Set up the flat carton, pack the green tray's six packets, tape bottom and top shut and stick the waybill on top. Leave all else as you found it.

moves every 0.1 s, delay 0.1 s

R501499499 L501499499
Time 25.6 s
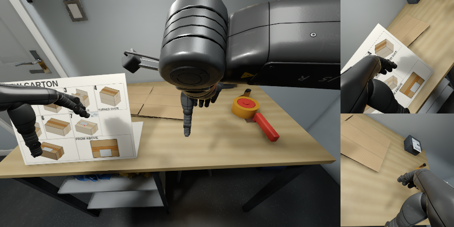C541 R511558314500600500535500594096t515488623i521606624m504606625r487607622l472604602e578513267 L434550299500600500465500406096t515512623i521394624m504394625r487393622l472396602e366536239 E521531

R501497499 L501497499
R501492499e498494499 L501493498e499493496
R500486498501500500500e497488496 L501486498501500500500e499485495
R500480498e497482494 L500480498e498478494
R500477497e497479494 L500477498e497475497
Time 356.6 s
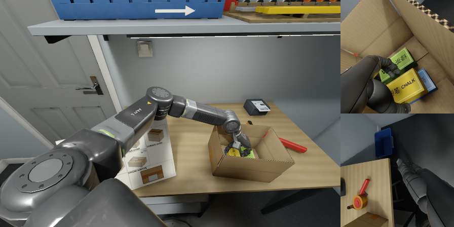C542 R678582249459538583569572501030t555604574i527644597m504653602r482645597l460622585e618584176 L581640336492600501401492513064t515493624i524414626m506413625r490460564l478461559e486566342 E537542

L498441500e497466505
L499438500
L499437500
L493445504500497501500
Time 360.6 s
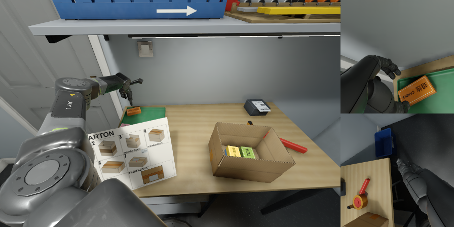C542 R678581248459538583569572501030t555604574i527644597m504653602r482645597l460622585e620584176 L430635430504600492535491407056t515488624i524417626m506418625r490460566l478461560e420559338 E537542

hold
L499499500
L500508499t500501500m500499500
L503524497500501500500
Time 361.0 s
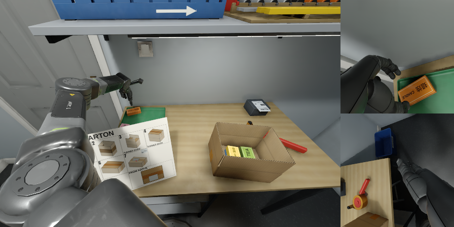C542 R678582248459538583569572501030t555604574i527644597m504653602r482645597l460622585e619584176 L430635430503600492535491407056t515489624i524417626m506418625r490460566l478461560e419559338 E537542

L505536496i500499500e512514504
L505539496e515516505
L502535497e514517503
L501530498e514518503
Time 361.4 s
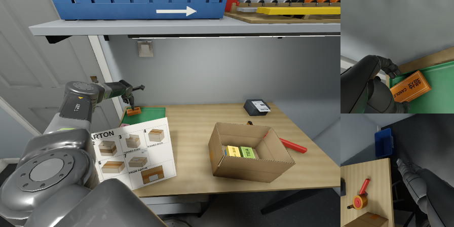C542 R678582248459538583569572501030t555604574i527644597m504653602r482645597l460622585e619584176 L431649429503600491534491406058t515489624i524417626m506417625r490460566l478461560e425566340 E537542

L500521499
L500510499
hold
hold
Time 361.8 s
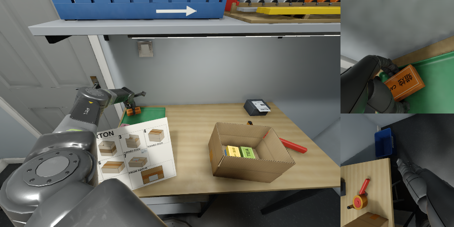C542 R678582248459538583569572501030t555604574i527644597m504653602r482645597l460622585e619584176 L431657429503600492534491406058t515489624i524417626m506417625r490460566l478461560e428570341 E537542

Lt500495500i500505500m500505500
hold
Lt500495500m500505500
Lt500496500i500505500m500505500
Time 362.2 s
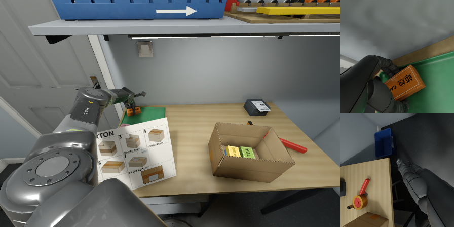C542 R678582248459538583569572501030t555604574i527644597m504653602r482645597l460622585e619584176 L431657429503600492534491406050t515485624i524421626m506421625r490460566l478461560e428570341 E537542

Lt500496500i500505500m500505500
Lt500501500i500505500m501500500
Lt500496500i500501500m500501500l501500499
Lt501489498i500503499m500504498r500500497l501499498
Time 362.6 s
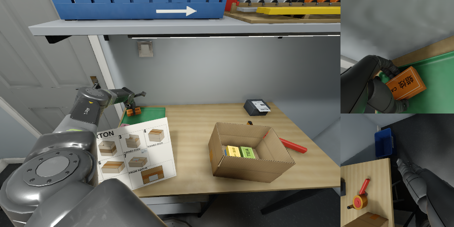C542 R678582248459538583569572501030t555604574i527644597m504653602r482645597l460622585e619584176 L431657429503600492534491406046t515485625i524424626m506423626r490460566l478461560e428570341 E537542

Lt502482497i499506499m500508498l501500497
Lt502482497i499508499m500508498r500500497l501500497
Lt501483497i499510498m500510498r500500497l501500497
Lr500500497
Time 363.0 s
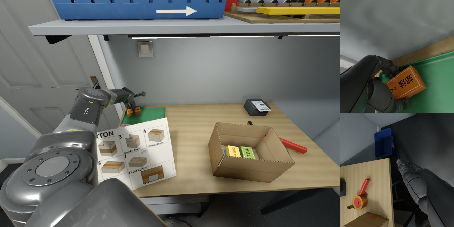C542 R678582248459538583569572501030t555604574i527644597m504653602r482645597l460622585e619584176 L431657429503600492534491406044t515482624i524424626m507424625r490460563l479461557e428570341 E537542

Lr500500497l500500498
Li499509499r500500497l500500498
hold
Lr500499497l500499498
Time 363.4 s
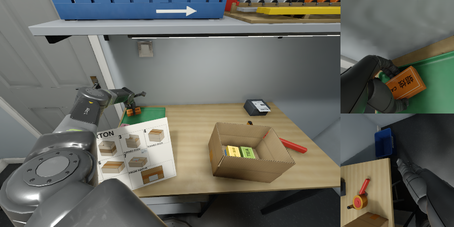C542 R678582248459538583569572501030t555604574i527644597m504653602r482645597l460622585e619584176 L431657429503600492534491406043t515482624i524424625m507424625r490460560l479461554e428570341 E537542

hold
hold
L501499499r500499499l500499499
hold
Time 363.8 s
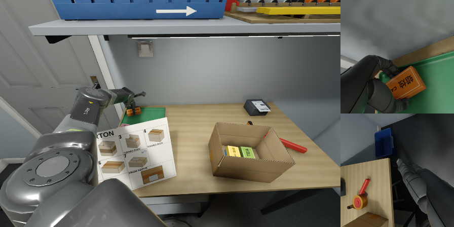C542 R678582248459538583569572501030t555604574i527644597m504653602r482645597l460622585e619584176 L431657429503600492534491406043t515482624i524424626m507424625r490459557l478459552e428570341 E537542

hold
Lr499499499l500499499
hold
L499496500
L499480500
L501462500500501500500
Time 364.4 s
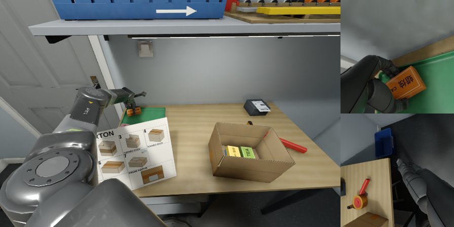C542 R678582248459538583569572501030t555604574i527644597m504653602r482645597l460622585e619584176 L432656429503600492534491406043t515482624i524424626m507424625r490458556l478458551e428570341 E537542

L509453499501504500500
L520455497500508500500
L534460494500513500500
L545463492500517500500e493482498
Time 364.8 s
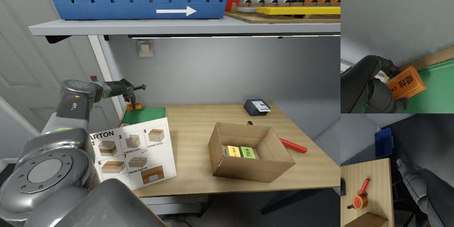C542 R678582248459538583569572501030t555604574i527644597m504653602r482645597l460622585e620584176 L437639429502600492527492404043t515482624i524424626m507424625r490458556l478458551e420559338 E537542

L551465491500519500500e497484499
L553465491500520500500e502486502
L552466491499520500500
L552466491499520499500
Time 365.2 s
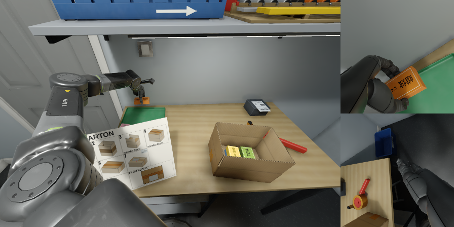C542 R678582248459538583569572501030t555604574i527644597m504653602r482645597l460622585e619584176 L456626425500600492501492400043t515482624i524424626m507424625r490458556l478458551e419553339 E537542

L552466491499520499500
L552466491500520500500
L553467490500521500500
L553468488500520499500e519490508
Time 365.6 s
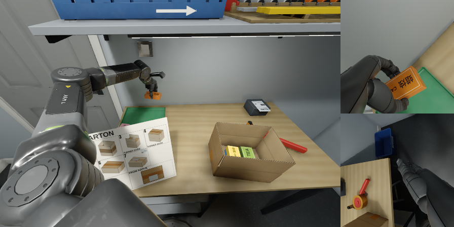C542 R678582248459538583569572501030t555604574i527644597m504653602r482645597l460622585e619584176 L477613422497600492474491404043t515482624i524424626m507424625r490458556l478458551e425550341 E537542

L551473484500519499500e519488507
L551478480500519500500
L550485474500520500500
L551488469500520500500
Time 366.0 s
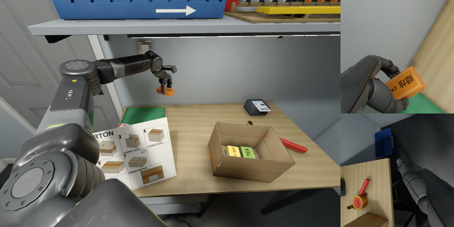C542 R678582248459538583569572501030t555604574i527644597m504653602r482645597l460622585e619584176 L495604417496600492453491412043t515482624i524424626m507424625r490458556l478458551e430547343 E537542

L550492466500520499500
L551494465500520500500e518496504
L551494465500519500500e523494505
L552494464500519500500
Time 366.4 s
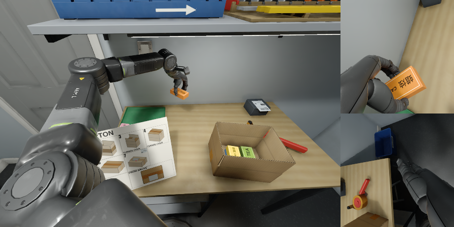C542 R678581248459538583569572501030t555604574i527644597m504653602r482645597l460622585e619584176 L515600404494600494431491429043t515482624i524424626m507424625r490458556l478458551e437546345 E537542

L550495464500519500500
L551494464499520499500
L549494465500519499500
L549494465500519499500e535498502
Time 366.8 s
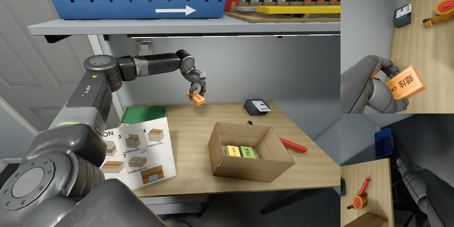C542 R678582248459538583569572501030t555604574i527644597m504653602r482645597l460622585e619584176 L536599390492600496414491450043t515482624i524424626m507424625r490458556l478458551e448545347 E537542

L550494464500520500500e539496500
L550494465500519500500
L549496463500517500500
L547499461500516499500
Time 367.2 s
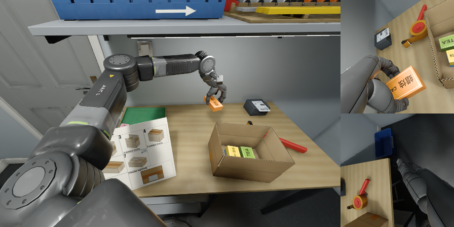C542 R678582248459538583569572501030t555604574i527644597m504653602r482645597l460622585e619584176 L556597377491600498404491474043t515482624i524424626m507424625r490458556l478458551e463545347 E537542

L544501460500514499500t500483497m499509498r500499499e539501493
L542503458500512499500
L541504456500510500500
L541506455500509500500
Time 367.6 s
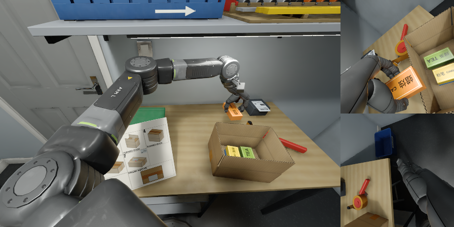C542 R678582248459538583569572501030t555604574i527644597m504653602r482645597l460622585e619584176 L576598359491600500401491495043t515482624i524424626m506424625r490457556l478458551e482546344 E537542

L541506455500508500500
L540507456500508499500e540505482
L538509458500508499500e539505480
L533514463500508499500e536507480
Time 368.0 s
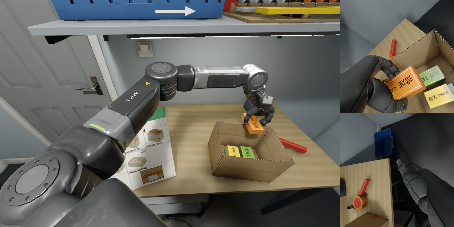C542 R678582248459538583569572501030t555604574i527644597m504653602r482645597l460622585e618584176 L591601344491600501401491505043t514482624i523424626m506424625r490457556l478458551e493548339 E537542

L521528475
L509541489500502500500
L501549498
L498552500
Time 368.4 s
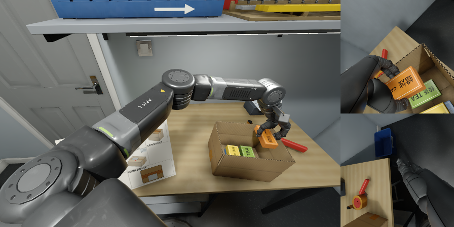C542 R677581249459538583569572501030t555604574i527644597m504653602r482645597l460622585e618584176 L601613333491600501401491513043t514482624i523424626m506424625r490457556l478458551e504556333 E537542

L498554500500500499500e505530492
L499551499e506528490
L499543499
L498534499
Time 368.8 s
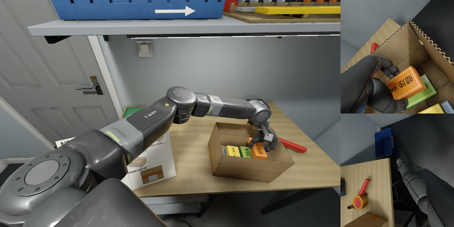C542 R678582249459538583569572501030t555604574i527644597m504653602r482645597l460622585e618584176 L601633333491600501401491513043t514482624i523424626m506424625r490457556l478458551e506566331 E537542

L498524500
L498520500
L498513500
L499504500
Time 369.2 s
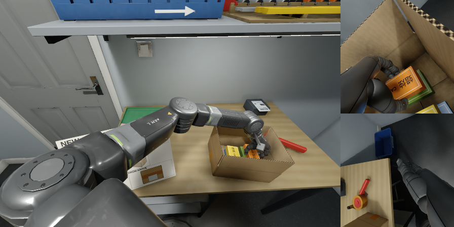C542 R677582249459538583569572501030t555604574i527644597m504653602r482645597l460622585e618584176 L601646333491600501401491513043t514482624i523424626m506424625r490457556l478458551e507574328 E537542

hold
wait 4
L498498500
hold
hold
